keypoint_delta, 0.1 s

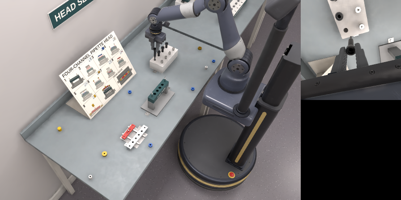R 34 1089 1213, 0 100 1, 84 0 -55, 20. Base. Camera 1262, 0 79 61, 100 -1 0

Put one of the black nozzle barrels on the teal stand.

R500480454504499497495499503 B500500500
